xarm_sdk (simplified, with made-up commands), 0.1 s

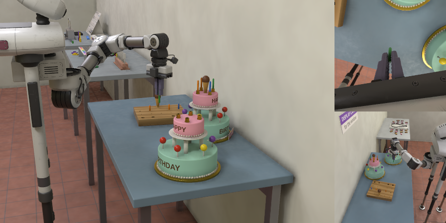R 633 -44 228, 0 1 -100, 56 -83 -1, 7. Base. Camera 147 -1759 709, 28 91 -30, 96 -29 0
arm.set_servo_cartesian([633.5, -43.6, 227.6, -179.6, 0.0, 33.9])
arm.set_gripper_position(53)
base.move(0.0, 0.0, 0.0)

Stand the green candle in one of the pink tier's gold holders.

arm.set_servo_cartesian([635.4, -101.0, 239.7, -179.8, 0.1, 33.9])
arm.set_gripper_position(3)
base.move(-0.2, 0.0, 0.0)
